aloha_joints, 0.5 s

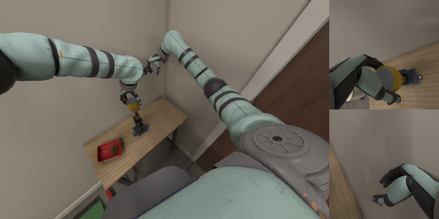R joints 60 40 -20 68 92 -95 11, 628 -241 1080, 0 0 -100, 78 62 0, 30, tips 12 18 105, 18 60 105, 4 60 106. L joints 120 12 -114 73 136 -80 141, 480 -68 1043, -22 -21 -95, -68 -67 31, 67, tips 12 1 104, 17 -79 105, 4 -78 105. Torso joints 322. Base. Camera 91 -37 1446, 55 -29 -78, -44 -90 2
[2.092, 0.210, -1.996, 1.266, 2.365, -1.395, 2.462, 0.83, 0.012, 0.001, 0.104, 0.017, -0.079, 0.105, 0.004, -0.078, 0.105, 1.048, 0.698, -0.345, 1.195, 1.613, -1.662, 0.188, 0.37, 0.012, 0.018, 0.105, 0.018, 0.060, 0.105, 0.004, 0.060, 0.106, 0.322, 0.000, 0.000, 0.000]

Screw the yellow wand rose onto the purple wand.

[2.094, 0.217, -1.996, 1.280, 2.350, -1.383, 2.461, 0.69, 0.012, -0.004, 0.104, 0.017, -0.072, 0.105, 0.004, -0.073, 0.105, 1.047, 0.698, -0.345, 1.196, 1.613, -1.662, 0.188, 0.37, 0.013, 0.018, 0.105, 0.018, 0.061, 0.106, 0.004, 0.060, 0.106, 0.322, 0.000, 0.000, 0.000]
